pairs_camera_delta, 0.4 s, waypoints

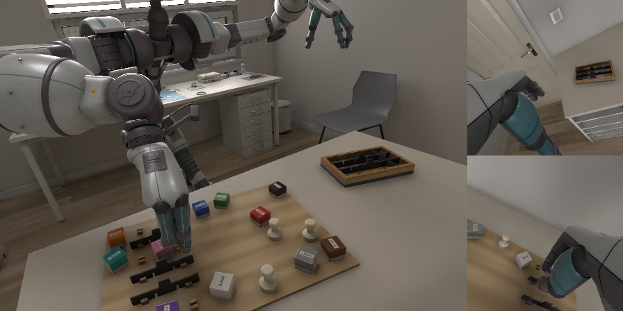R -90 143 463, 14 91 39, 28 34 -90, 4, tips 21 41 153, 24 76 155, 9 54 93. L 340 -415 981, 10 89 44, -70 -26 67, 119, tips 22 14 152, 30 -130 154, 6 -130 154. Camera 425, -10 -89 -44

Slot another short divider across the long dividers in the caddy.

R: position x=-44 y=+17 z=-23 rotation rx=+0.6 ry=+5.8 rz=+3.0 grip=+1 thumb thumb_x=+0 thumb_y=-1 thumb_z=+0 middle middle_x=+0 middle_y=+0 middle_z=-1 | L: position x=+0 y=+1 z=+0 rotation rx=+0.1 ry=+0.0 rz=+0.0
